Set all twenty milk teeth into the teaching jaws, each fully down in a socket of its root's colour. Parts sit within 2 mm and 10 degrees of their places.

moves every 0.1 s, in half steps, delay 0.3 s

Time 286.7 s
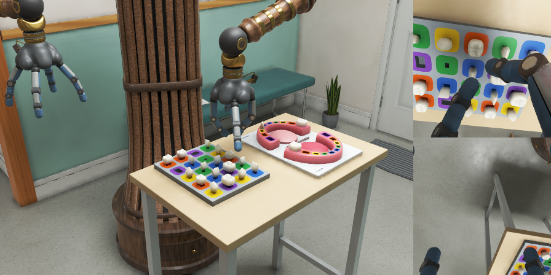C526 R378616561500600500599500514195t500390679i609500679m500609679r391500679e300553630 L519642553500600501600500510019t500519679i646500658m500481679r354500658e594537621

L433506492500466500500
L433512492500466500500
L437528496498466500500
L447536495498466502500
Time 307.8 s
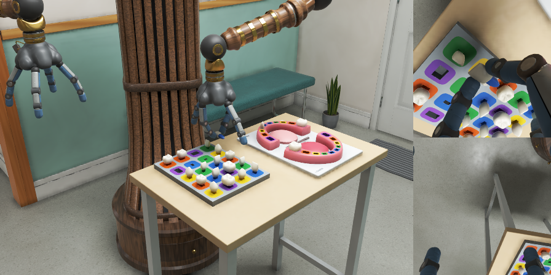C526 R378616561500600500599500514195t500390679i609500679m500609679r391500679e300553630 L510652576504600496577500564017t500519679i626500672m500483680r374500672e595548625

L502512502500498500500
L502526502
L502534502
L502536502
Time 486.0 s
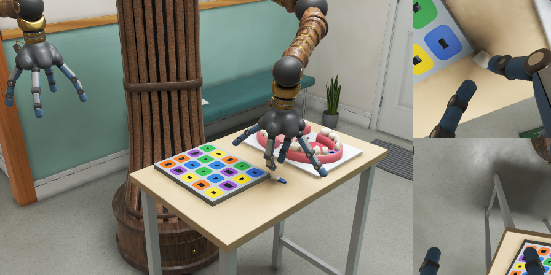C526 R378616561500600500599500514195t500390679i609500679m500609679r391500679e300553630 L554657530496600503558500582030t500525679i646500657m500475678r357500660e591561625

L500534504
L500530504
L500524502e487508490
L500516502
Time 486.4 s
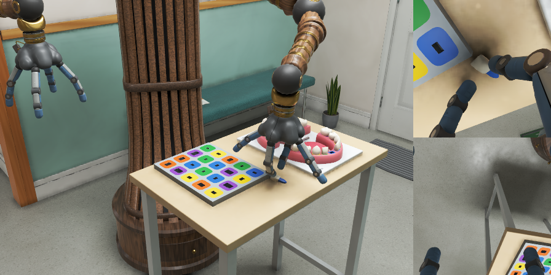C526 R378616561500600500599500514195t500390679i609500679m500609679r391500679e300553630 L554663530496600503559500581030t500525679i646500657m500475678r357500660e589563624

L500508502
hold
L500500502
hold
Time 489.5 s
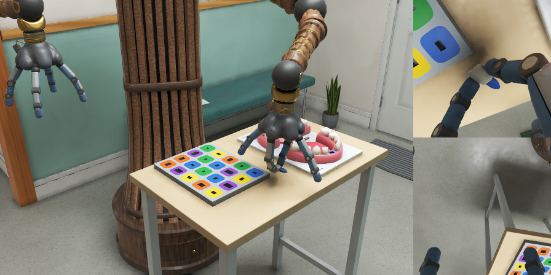C526 R378616561500600500599500514195t500390679i609500679m500609679r391500679e300553630 L554658530496600502559500581018t500519678i626500672m500481678r372500671e591561624

hold
L498498500500498500500
L489496495500490500500e486496486
L478494489500482500500e479496478
L466496482500474500500e470502473
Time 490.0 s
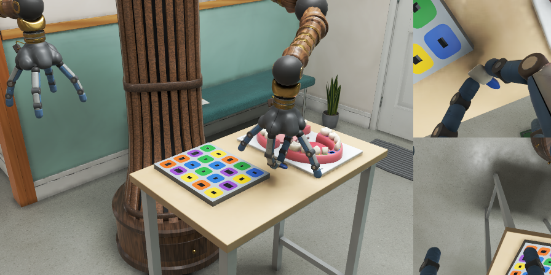C526 R378616561500600500599500514195t500390679i609500679m500609679r391500679e300553630 L554656530496600503559500581018t500519678i626500672m500481678r373500671e591560624

L455498477500470500500
L453498476500468500500
L455496475498466500500
L455498475498466498500
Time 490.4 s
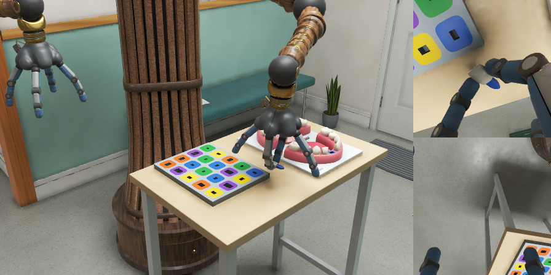C526 R378616561500600500599500514195t500390679i609500679m500609679r391500679e300553630 L550656527496600502548500588018t500519678i626500672m500481678r373500671e588560621

L457498475498468498500
L455498475500468500500e454500468
L455498475500468500500e452500468
L455498475498468500500e454502472
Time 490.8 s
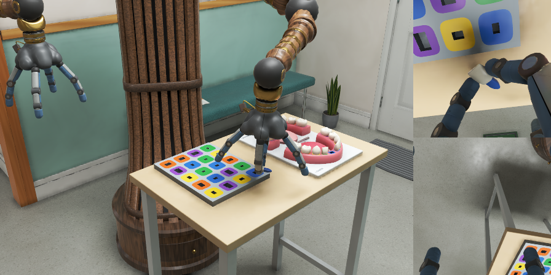C526 R378616561500600500599500514195t500390679i609500679m500609679r391500679e300553630 L538656520496600501520500598018t500519678i626500672m500481678r373500671e578562614

L455498477498466500500e454504473
L457498475498466500500e450504472
L455500475498468500500e446504473
L455504477500468500500e442504473
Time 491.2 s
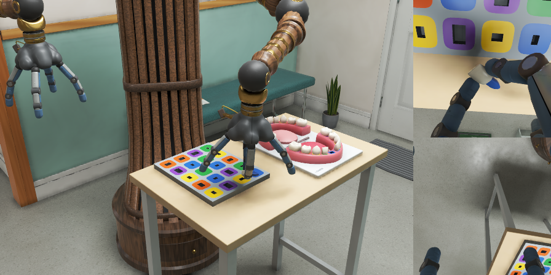C526 R378616561500600500599500514195t500390679i609500679m500609679r391500679e300553630 L529656515496600500498500600018t500519678i626500672m500481678r373500671e571561609

L457506477500468500500
L457510477498468500500
L459516477498468498500
L466526482498466498500
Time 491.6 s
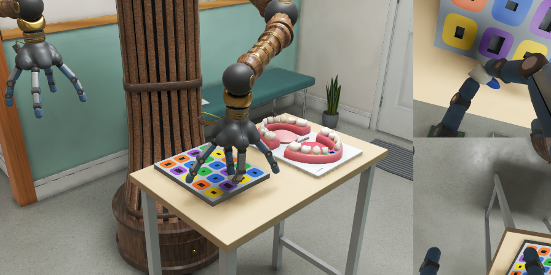C526 R378616561500600500599500514195t500390679i609500679m500609679r391500679e300553630 L517657508496600500469499595018t500519678i626500672m500481678r373500671e558562602

L474530485498468500500
L487524494498472500500
L496514500500478500500
L500504502498488500500
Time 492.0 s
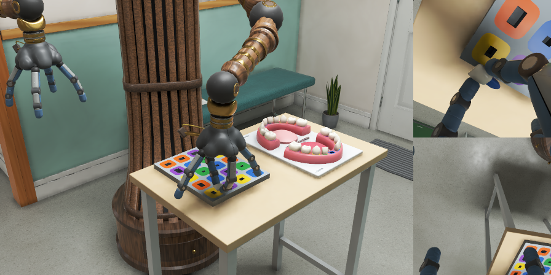C526 R378616561500600500599500514195t500390679i609500679m500609679r391500679e300553630 L509660503497600498449500586018t500519678i626500672m500481678r373500671e549564599

hold
L502498504
hold
L502498504500500500500t500497498m500503499
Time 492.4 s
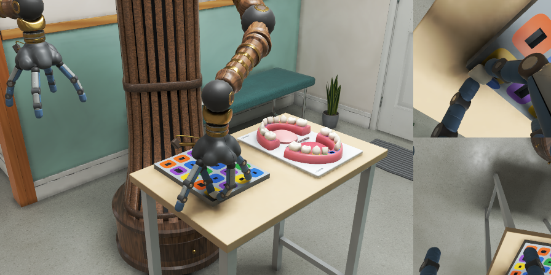C526 R378616561500600500599500514195t500390679i609500679m500609679r391500679e300553630 L507665502497600498435500576018t500519678i626500672m500481678r373500671e544566599

Lt500499500m500501500
Lt500501500m500499500
Lt500502500
Lm500499500
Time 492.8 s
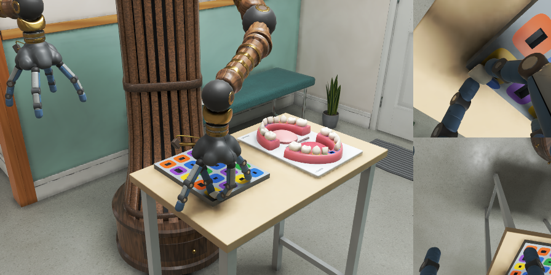C526 R378616561500600500599500514195t500390679i609500679m500609679r391500679e300553630 L507665502498600497435500576018t500519678i626500672m500481678r373500671e545566599

Lm500499500
hold
Lt500501500i505500497r496500497
Li512500492m500499500r488500493
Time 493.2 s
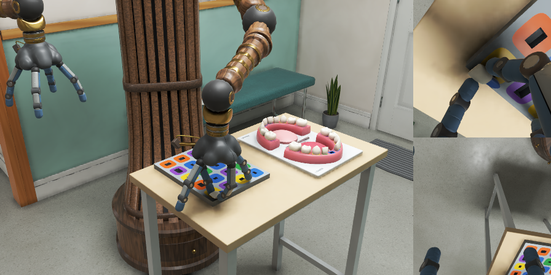C526 R378616561500600500599500514195t500390679i609500679m500609679r391500679e300553630 L508665502498600497435500576022t500521678i626500672m500480678r373500671e545566599

Li515500490r485500490
Li513500490r488500491
Li508500493m500499500r494500495
Li505500496r495500496
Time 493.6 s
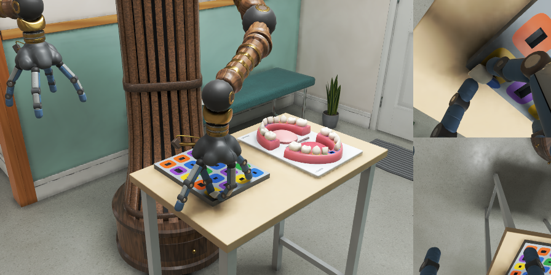C526 R378616561500600500599500514195t500390679i609500679m500609679r391500679e300553630 L507665502498600497435500576023t500521678i631500669m500479678r368500668e545566599

hold
Lr496500496
hold
hold
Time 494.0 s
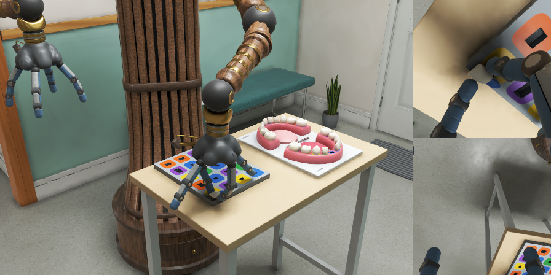C526 R378616561500600500599500514195t500390679i609500679m500609679r391500679e300553630 L507665502498600497435500576024t500522678i646500658m500478678r357500660e545566599

L502498502508500499500r495500496
L502498500516500498500i500500499
L498498496516498498500r497500497
L498498500514498496500i501500499
L499498506508500497500
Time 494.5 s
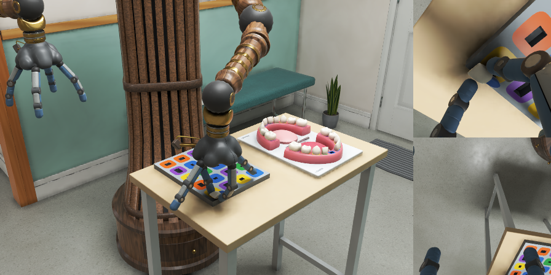C526 R378616561500600500599500514195t500390679i609500679m500609679r391500679e300553630 L508665502498600502435497576024t500522678i645500658m500478679r355500659e542566598

L499496510504500500500e413490497
Le431492497
hold
hold
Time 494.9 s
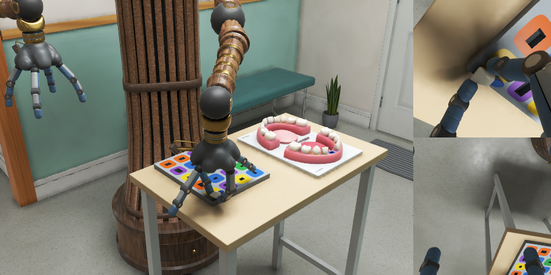C526 R377616561500600500599500514195t500390679i609500679m500609679r391500679e300553630 L507665501499599511435491575024t500522678i646500657m500478679r354500657e520563593

hold
hold
hold
hold
L504496514500492502500e533502504
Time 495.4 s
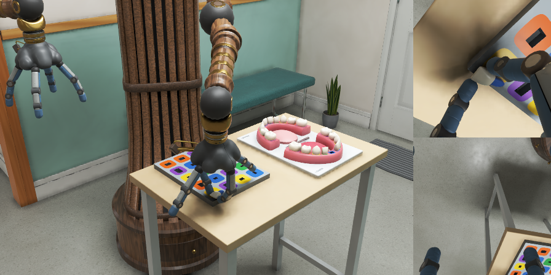C526 R378616561500600500599500514195t500390679i609500679m500609679r391500679e300553630 L507665501499599511435491575024t500522678i646500657m500478679r354500657e511562593

L504498516501484506500e549508506
L506498515499482510500
L504498514499482510500
L503496510501488506500
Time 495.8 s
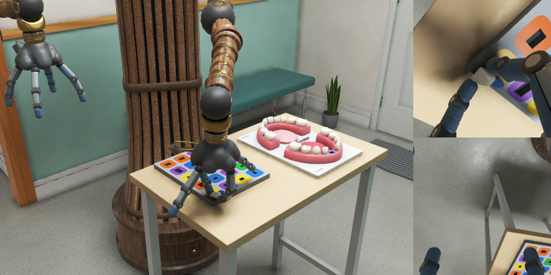C526 R377616561500600500599500514195t500390679i609500679m500609679r391500679e300553630 L507665501498599511432490572024t500522678i646500657m500478679r354500657e518563593

L499496508
hold
hold
hold
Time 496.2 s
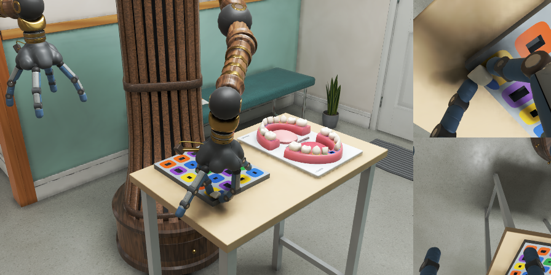C526 R378616561500600500599500514195t500390679i609500679m500609679r391500679e300553630 L508665501491599511425486564024t500522678i646500657m500478679r354500657e522564594

hold
Lt500496500m500504500
hold
Lm500504500
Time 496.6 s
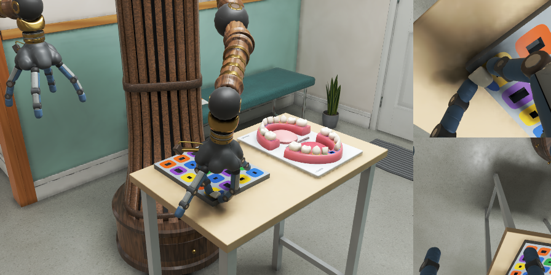C526 R377616561500600500599500514195t500390679i609500679m500609679r391500679e300553630 L507665502491599511425486565024t500522678i646500657m500478679r354500657e523564594

Lt500500499m500502499
Lt500497498i495500505m500506496r505500504
Li493500506r507500506
Lt500496498i492500506r508500506
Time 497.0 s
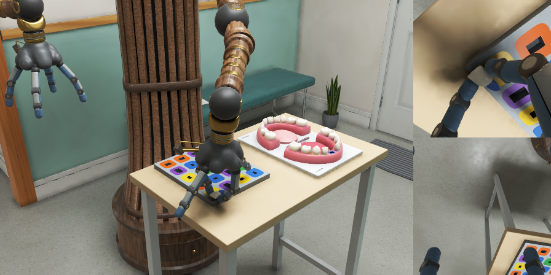C526 R378616561500600500599500514195t500390679i609500679m500609679r391500679e300553630 L507665502491599511425486565020t500519679i646500657m500480679r354500657e523564594

Li492500506m500504498r508500506
Li492500506m500504499r508500506
Li492500505r507500505
Li493500505r507500505
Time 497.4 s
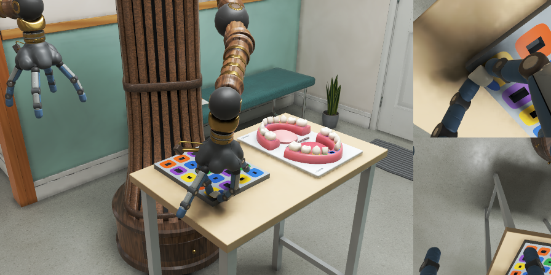C526 R378616561500600500599500514195t500390679i609500679m500609679r391500679e300553630 L507665502491599511425486565019t500520678i640500663m500481678r360500662e523564594

Li495500503r506500504
L503494510
Li497500501
L501490510
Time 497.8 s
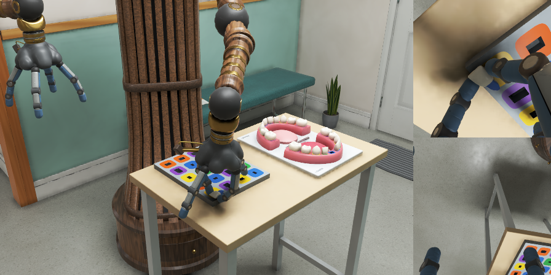C526 R378616561500600500599500514195t500390679i609500679m500609679r391500679e300553630 L507665502491599511425486565019t500519678i630500670m500481679r370500669e523564594

L501484510
L503478510
L501474508
L499470508498502500500
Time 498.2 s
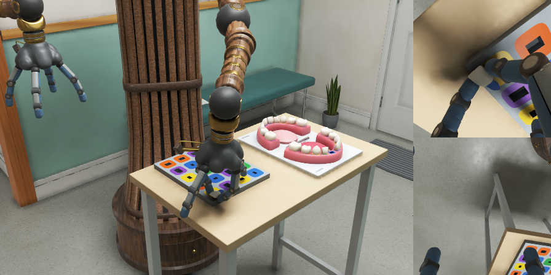C526 R378616561500600500599500514195t500390679i609500679m500609679r391500679e300553630 L507665502491599511425486565019t500519678i626500671m500481679r373500671e524564594

L493470509498504498500
L481476510498506496500
L459482511497508494500e488490498
L447488513495510493500e481490494
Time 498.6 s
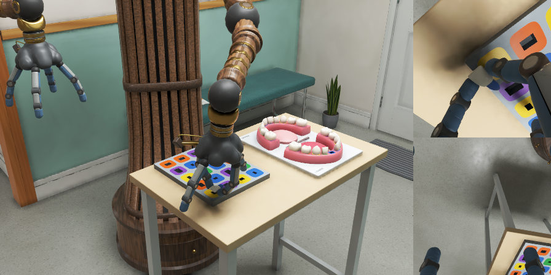C526 R378616561500600500599500514195t500390679i609500679m500609679r391500679e300553630 L507660502491599510425487565019t500519678i626500671m500481679r373500671e533563595

L443492513495510493500e475494495
L445498513495508495500
L445502513495508495500
L453508512495508495500
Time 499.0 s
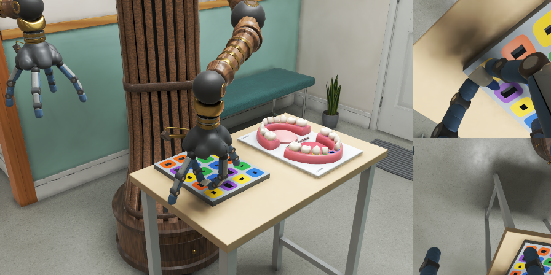C526 R378616561500600500599500514195t500390679i609500679m500609679r391500679e300553630 L497656504497600507430493571019t500519678i626500671m500481679r373500671e534562595

L467514510495508495500
L485514506498506496500
L495506505
hold
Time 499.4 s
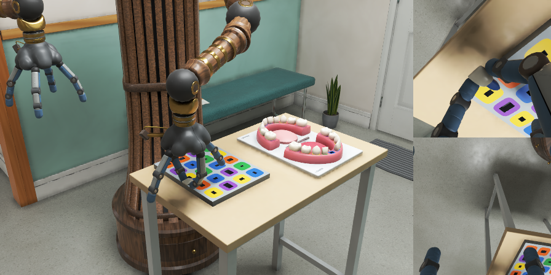C526 R378616561500600500599500514195t500390679i609500679m500609679r391500679e300553630 L486658505503600504434499575019t500519678i626500671m500481679r373500671e530563594

hold
L504512500
L503528496
L502532498
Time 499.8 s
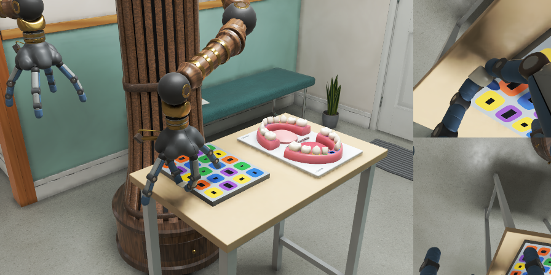C526 R378616561500600500599500514195t500390679i609500679m500609679r391500679e300553630 L485659506504600503435500576019t500519678i626500671m500481679r373500671e529563594

L500528502
L505520505
L507510509
L511502511
